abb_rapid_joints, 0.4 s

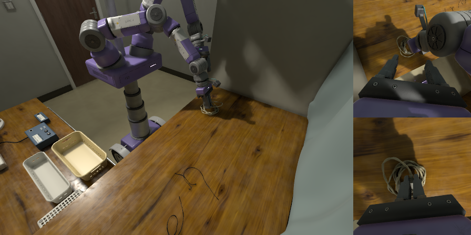R joints -51 89 -51 75 58 27 167, 579 71 39, 37 3 -93, 8 -100 0, 12. L joints -24 32 -37 127 103 24 41, 479 143 191, 50 -36 -79, -55 -83 2, 70. Torso joints 343. Camera 867 -600 579, -45 59 -66, 80 61 0
T_ROB_R: MoveAbsJ [-50.7,89.1,-51.2,74.7,58.0,27.5,167.3], vmax, fine, tool0;
T_ROB_R: g_MoveTo 11.7;
T_ROB_L: MoveAbsJ [-24.0,31.7,-36.9,127.2,102.7,24.4,40.9], vmax, fine, tool0;
T_ROB_L: g_MoveTo 70.1;
Set_torso [342.7];

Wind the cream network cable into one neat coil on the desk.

T_ROB_R: MoveAbsJ [-49.8,92.7,-52.0,69.7,57.5,28.6,170.3], vmax, fine, tool0;
T_ROB_R: g_MoveTo 5.9;
